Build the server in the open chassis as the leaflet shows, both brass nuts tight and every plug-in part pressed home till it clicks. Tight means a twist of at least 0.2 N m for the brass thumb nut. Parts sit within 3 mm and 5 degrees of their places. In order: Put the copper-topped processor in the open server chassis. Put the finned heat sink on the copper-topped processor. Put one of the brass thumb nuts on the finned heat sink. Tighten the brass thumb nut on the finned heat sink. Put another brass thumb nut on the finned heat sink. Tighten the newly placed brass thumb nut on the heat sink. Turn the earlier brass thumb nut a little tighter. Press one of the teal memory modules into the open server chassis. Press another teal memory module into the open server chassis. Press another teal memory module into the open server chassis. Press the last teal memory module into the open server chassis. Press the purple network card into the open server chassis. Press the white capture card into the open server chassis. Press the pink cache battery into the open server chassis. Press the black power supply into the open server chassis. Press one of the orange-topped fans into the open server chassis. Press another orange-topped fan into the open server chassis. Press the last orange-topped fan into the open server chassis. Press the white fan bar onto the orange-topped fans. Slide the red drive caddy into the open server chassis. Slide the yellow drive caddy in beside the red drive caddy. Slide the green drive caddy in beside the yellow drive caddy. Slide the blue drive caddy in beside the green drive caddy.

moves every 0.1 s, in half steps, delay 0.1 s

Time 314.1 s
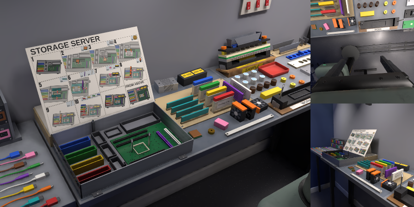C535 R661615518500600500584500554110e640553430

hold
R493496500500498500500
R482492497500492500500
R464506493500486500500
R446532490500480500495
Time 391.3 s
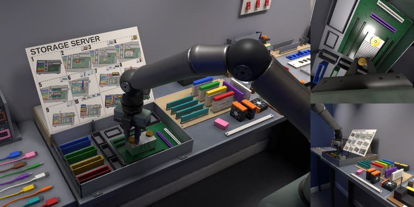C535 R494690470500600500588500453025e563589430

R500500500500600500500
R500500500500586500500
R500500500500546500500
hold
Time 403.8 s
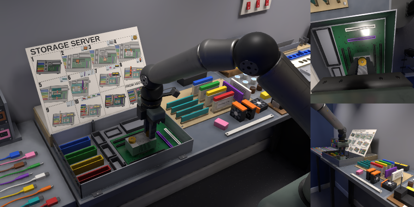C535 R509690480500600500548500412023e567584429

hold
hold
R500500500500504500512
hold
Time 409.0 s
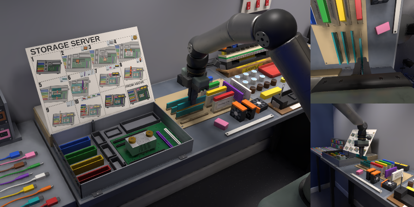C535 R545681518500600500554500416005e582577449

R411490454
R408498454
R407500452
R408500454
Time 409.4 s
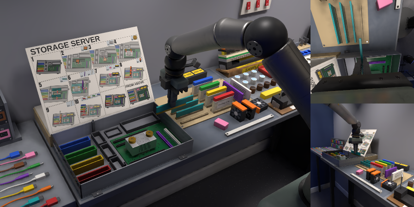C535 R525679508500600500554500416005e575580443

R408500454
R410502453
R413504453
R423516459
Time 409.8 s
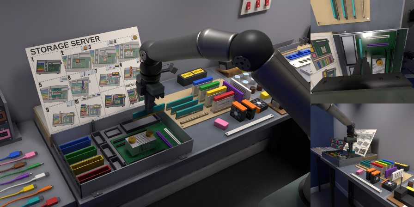C535 R505679497500600500554500416005e567587439

R435534468
R456548479
R474556487
R490550494
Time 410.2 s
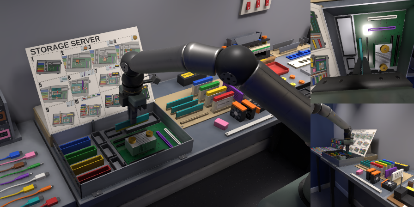C535 R493688491500600500554500416005e560597438

R496540498
R500522500
hold
hold
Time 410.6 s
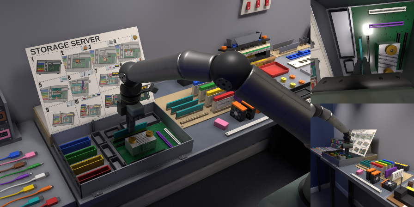C535 R492695490500600500554500416005e557601438

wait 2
R500502500500502500500
R500506500
R500508500
R500508500
R500508500
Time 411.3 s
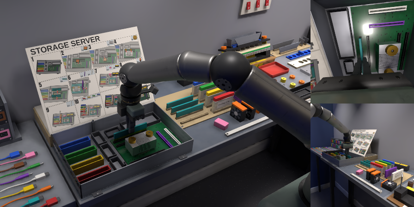C535 R492696490500600500553500415005e557602438

R500508500
R500514500
R500518500
R502524499
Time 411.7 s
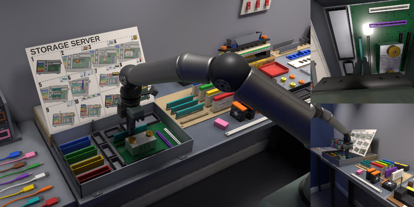C535 R492698490500600500553500416005e557603439

R502532499
R502540499
R503546498
R503546498
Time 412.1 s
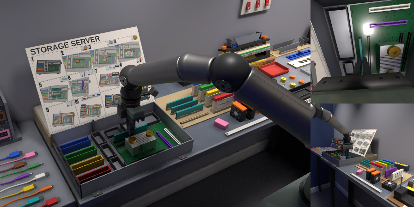C535 R492698490499600500554501416005e556603439

hold
hold
R502530499
R502514499
R500504500
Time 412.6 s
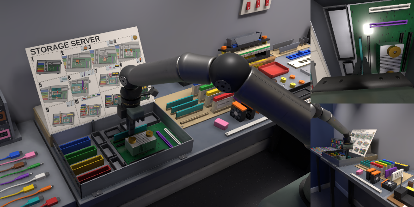C535 R492698490499600500554501416005e556603439

R500500500500500500513
R500498500
hold
hold
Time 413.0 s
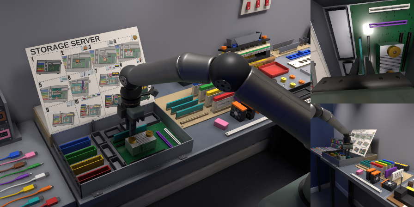C535 R492698490499600500553500416018e557602439

hold
hold
R501480502
R504460502
R516446512
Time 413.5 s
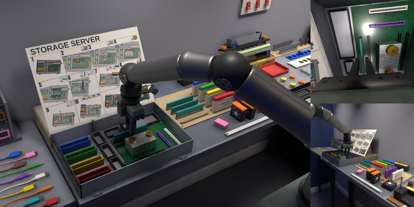C535 R492694491499600500553501415018e557601439

R531444521
R556460537
R575482549499500498503
R582496557e527474519
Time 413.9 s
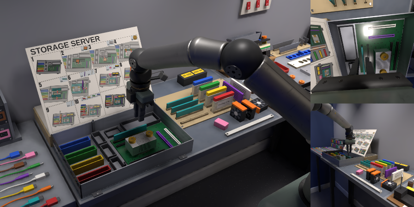C535 R501684497499600500554501416020e563593439

R582502557
R581502555
R582502557500500500503
R583504556
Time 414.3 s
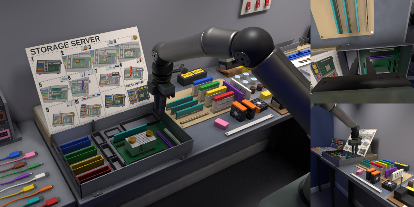C535 R520685510500600500554500416024e569587444

R583504556
R582502557
R578504554500500500503
R569512548
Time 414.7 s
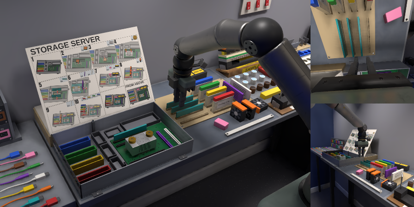C535 R538685522500600500554500416027e576584452

R554518538
R534528522
R515532510
R504522502
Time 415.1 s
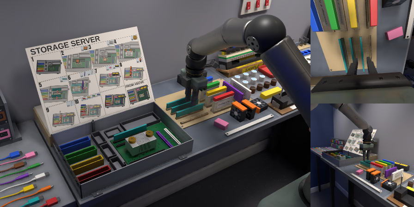C535 R548690529499600500554500416027e580584458

hold
hold
hold
hold
R500514500
